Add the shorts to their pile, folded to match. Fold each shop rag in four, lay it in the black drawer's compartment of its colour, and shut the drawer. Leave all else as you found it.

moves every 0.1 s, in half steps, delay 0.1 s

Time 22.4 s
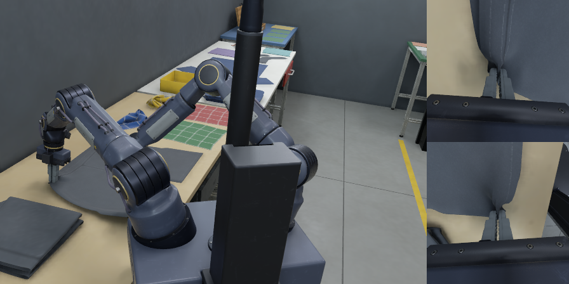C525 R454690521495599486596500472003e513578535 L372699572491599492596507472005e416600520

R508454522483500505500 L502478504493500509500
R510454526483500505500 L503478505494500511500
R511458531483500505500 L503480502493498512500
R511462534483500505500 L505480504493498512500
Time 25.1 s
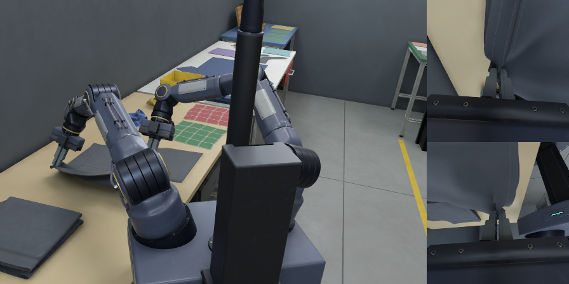C525 R462659550482579441596500471003e542587560 L373686577464589471592528473004e431602531

B514491500
B525484500
R506500505 B535478500
B543473500
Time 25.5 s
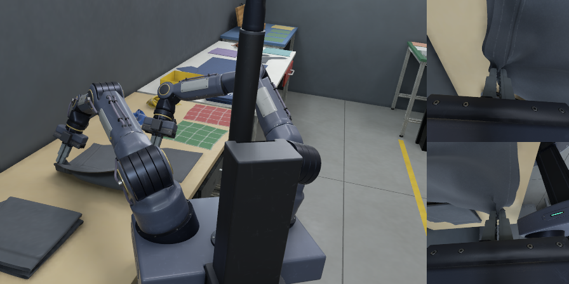C525 R465659560482579441596500471003e545587570 L376686587464589471592528473004e434602542

B549469500
B554466500
B558464500
B560462500
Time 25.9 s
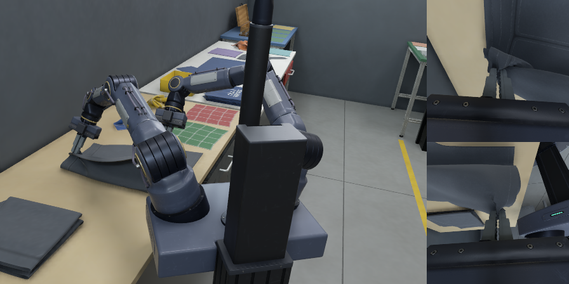C525 R471659581482579441596500471003e551587588 L382686608464589471592528473004e439602559

B558463500
B553466500
B550469500
B543473500
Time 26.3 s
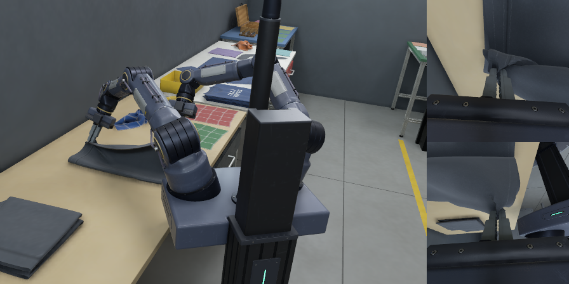C525 R480659611482578441596500471003e560587620 L391686637464589471592528473004e448601592

B535478500
B524484500
B514491500
hold
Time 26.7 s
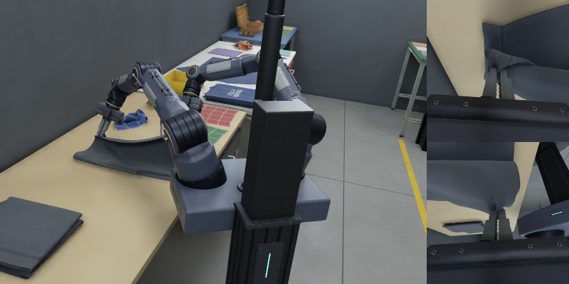C525 R484659623482578441596500471003e564587632 L395686650464589471592528473004e452601603

hold
hold
hold
hold
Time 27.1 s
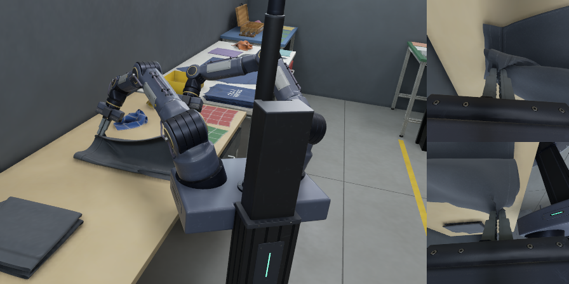C525 R483659623482579441596500471003e564587633 L395686650464589471592528473004e452601604

hold
hold
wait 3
R501490493496500502500 L500490490497500500500
R500480484492500504500 L498482483492502501500
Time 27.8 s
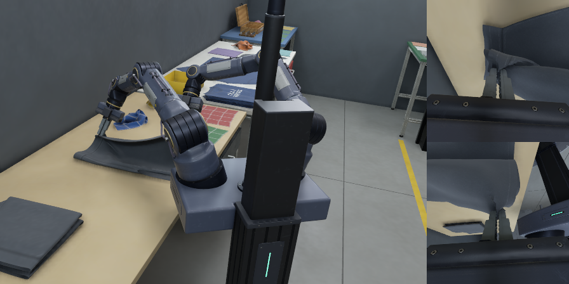C525 R483659623482578441596500471003e564587633 L395686650464589471592528473004e452601604

R497472478488500503500 L496476476487502500500
R497466472485500503500 L495472471483504499500
R495462471483498505500 L493468467483504499500
R496462469482498506500 L492464465482504501500
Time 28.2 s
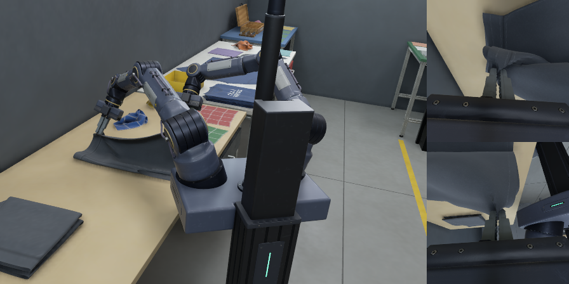C525 R482653619480572434596500471003e565587634 L393681645464586463591525468004e452600604

R496462466482500506500 L493464464480504499500
R494464465481500505500 L493466464480502499500
R491466463482500506500 L491468463482504501500
R491470460482500506500 L489472459482504501500
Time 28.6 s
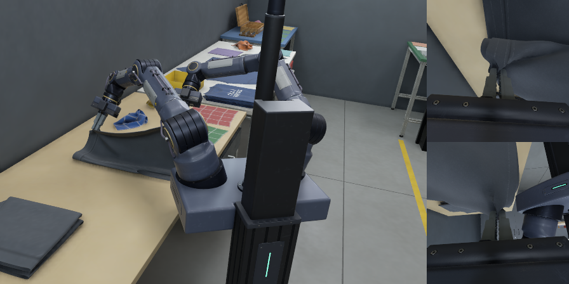C525 R481646612478562425596500472003e566587634 L391675638464580453591520463004e452598603

R490472454483500505500 L491472457482504501500
R490476451481500505500 L490474454482504501500
R490478451481500505500 L489474456480506502500
R492480453482500506500 L490476454480506502500
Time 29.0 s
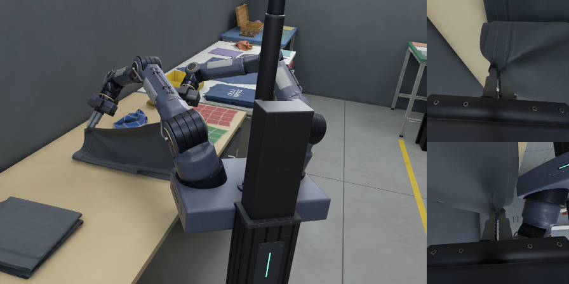C525 R478641604476553419596500471003e566588635 L389670631462574445590516459004e452596602

R490484451483500505500e497520508 L490478454482506501500
R490490451483500505500 L489482453482506501500
R489498453486500504500 L489492453482506501500
R489504453492500504500 L489500453484506500500
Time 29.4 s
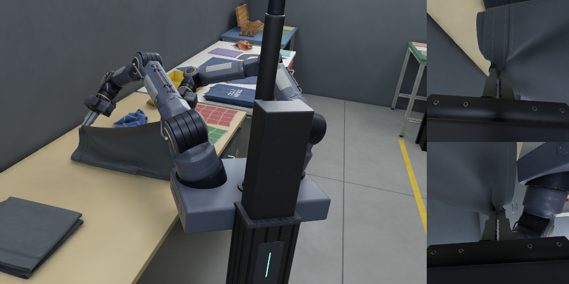C525 R475638594474541412596500471003e565592636 L386666620458565436588510453004e452592601

R489510453493500502500 L489508453487506500500
R489514453495500503500 L487514452490506500500
R489516456495500503500 L489518453490508500500
R490518454494500501500 L490520454488508499500
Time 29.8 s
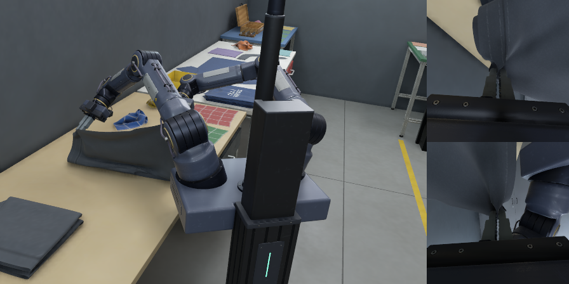C525 R473640586473536411596500471003e563594636 L384668612456560433586506449004e452590600

R491516457494500501500 L492516458489506501500
R493514461494500501500 L493516461490506500500
R494510469496500502500 L494512469493506499500
R495508478 L496508476494504501500
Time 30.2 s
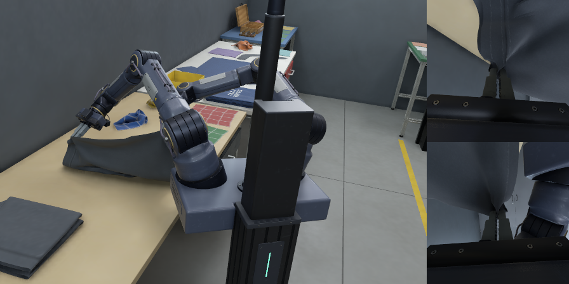C525 R470644576473532409596499471003e559598636 L381673602453554431583501444004e451590600

R500504487499500502500 L498502486497502500500
R502500494
hold
hold
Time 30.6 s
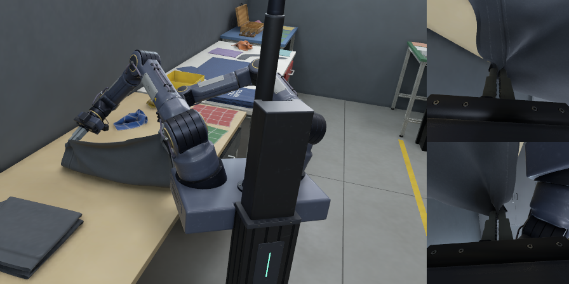C525 R469645574473531409596500471003e558599636 L380674600452553430582500443004e451590599

hold
hold
hold
hold
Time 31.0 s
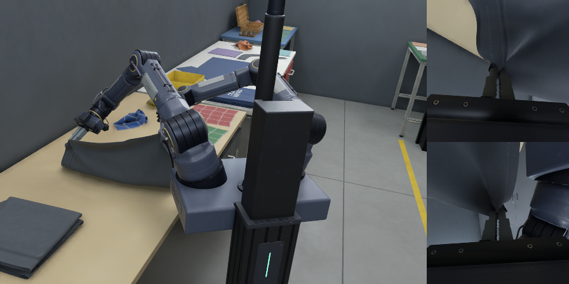C525 R469645574473531409596500471003e558599636 L380673600452553430582500443004e451590599

hold
hold
hold
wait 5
B506496500
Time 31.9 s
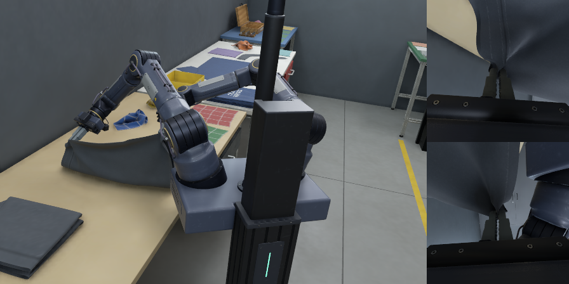C525 R469645574473531409596500471003e558599636 L380673600452553430582500443004e451590599

B518489500
B533480500
B543474499
B548471499
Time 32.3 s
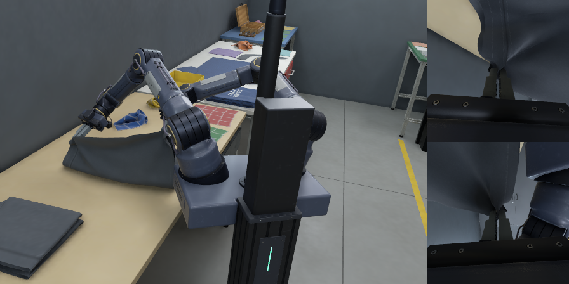C525 R473645587472531409596500471003e562599649 L384673613452553430582500443004e454591612

B549470499
B545473500
B535479500
B523486500
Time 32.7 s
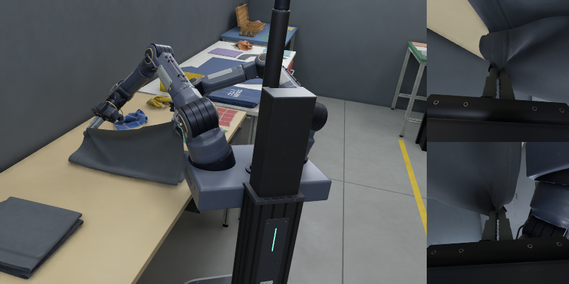C525 R479645608472531409596500471003e567599669 L390674634452553430582500443004e460590633

hold
hold
hold
hold
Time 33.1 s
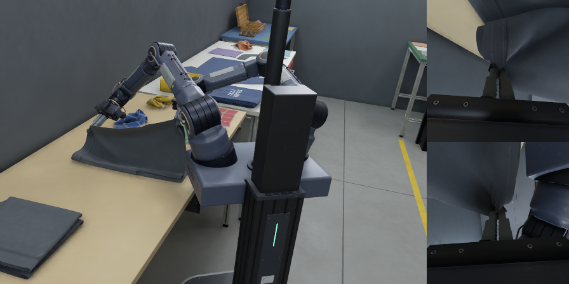C525 R479645609472531409596500471003e568599672 L390673636452553430582500443004e461590635

hold
hold
hold
hold
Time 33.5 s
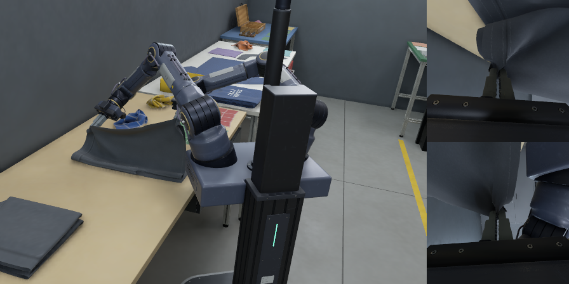C525 R479645610472531409596500471003e568599671 L390673637452553430582500443004e461591635

hold
hold
hold
hold
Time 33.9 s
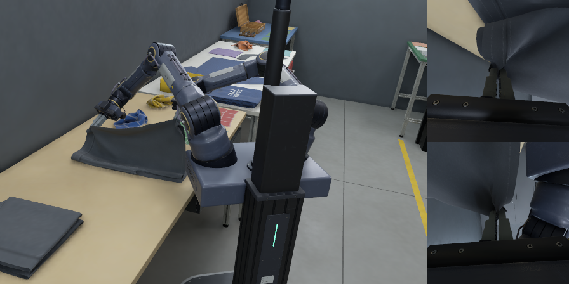C525 R479645610472531409596500471003e568599671 L390673636452553430582500443004e461590635

hold
hold
hold
hold
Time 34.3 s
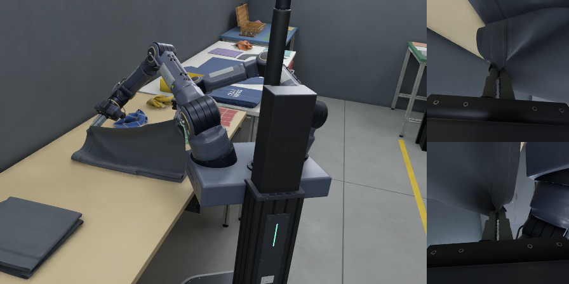C525 R479645610472531409596500471003e568599671 L390673636452553430582500443004e461590635

hold
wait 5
R503500500 L503498500
R505504507 L504500501
R508510516 L505504504
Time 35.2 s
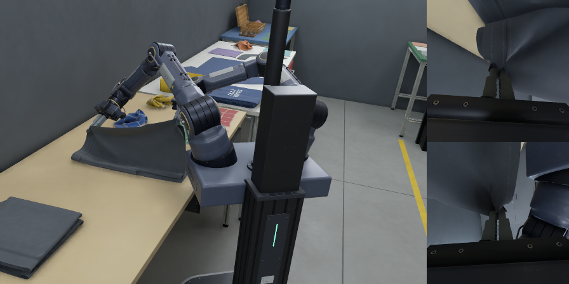C525 R479645610472531409596500471003e568599671 L390673636452553430582500443004e461591635

R511516524 L505508507
R513520528 L505510507
R514522531 L505510507
R514522531 L505510509
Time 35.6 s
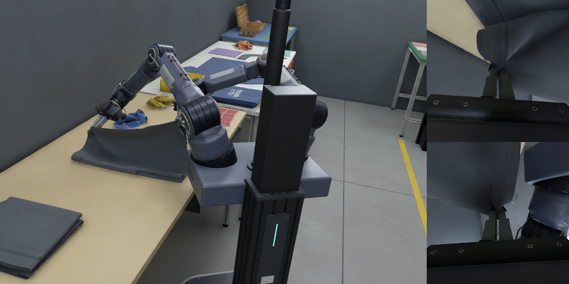C525 R481649616472531409596500471003e570602673 L391676638452553430582500443004e461593637

R514524534 L505512509
R514526537 L505512509
R514526534 L505512509
R514524534 L505510509
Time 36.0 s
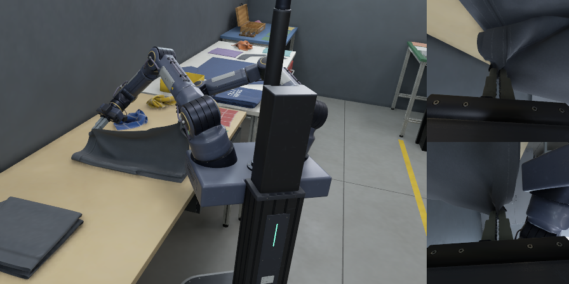C525 R483654623472531409596500471003e572605674 L392678640452553430582500443004e461596638

R514526531 L507512508
R514528531 L507512508
R513530528501498498500 L507512508
R512532530503498500500 L504512508
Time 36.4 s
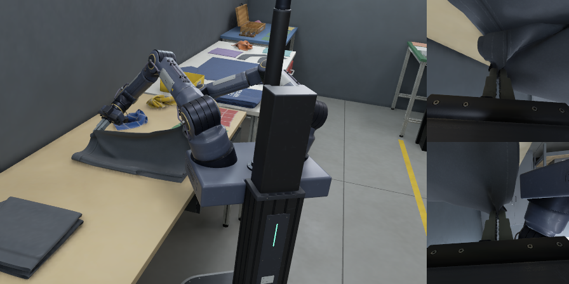C525 R486660630472531409596500471003e572609675 L392681642452553430582500443004e461599639

R510534529 L504512508
R512534527 L504512508
R513532526503500500500 L507512508500498500500
R512532527 L507512508
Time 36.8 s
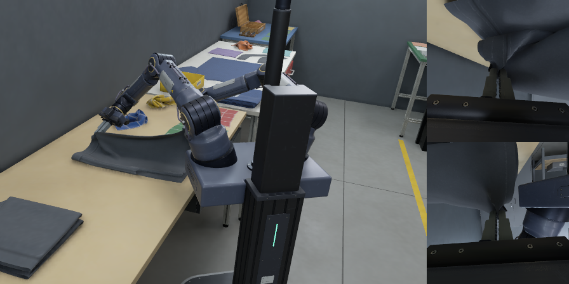C525 R487667636473532409596500472003e572614676 L393684644452553430582500443004e461603640

R510534526 L505512507
R510534526 L505514507
R511534524503500500500 L505512507
R511534524e502532501 L505512507
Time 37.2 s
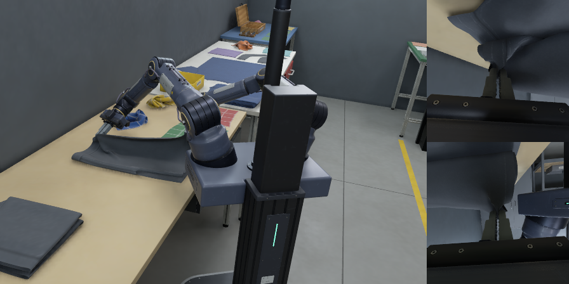C525 R489675641473533409596500472003e572618676 L394688646453553430583500444004e461607641

R511536524503500500500e499532502 L505512507500498500500
R511536524 L505514507
R511536521503500500500 L504512508
R511538521504500498500 L505514507
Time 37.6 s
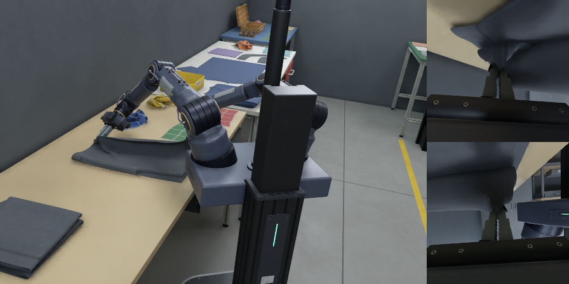C525 R491681646473534410596500471003e572623676 L394690648454553429584500445004e461610641

R511538521 L505512507500500500500
R509538520 L503512505
R509536520503500500500 L503512505
R509530517 L503510505500500500500
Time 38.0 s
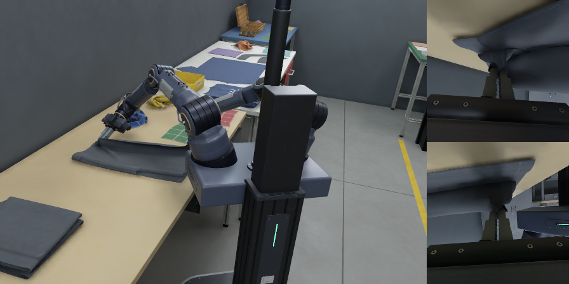C525 R492689651473536411596500471003e570628675 L395693649454553429584500445004e461614642

R507524513 L503508505
R508518509501498498500 L502506501
R506510505 L501502498499500502500
hold
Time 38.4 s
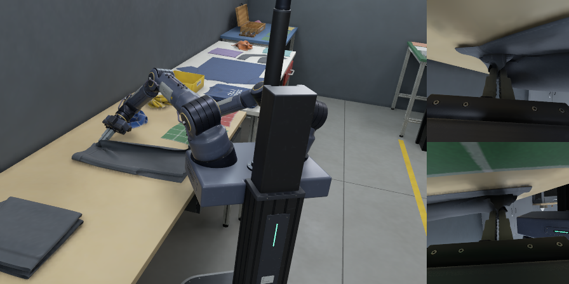C525 R493695654473537411596500471003e569633674 L395696651454553429584500446004e461617642

L501496498500500500500
hold
L501498498
hold
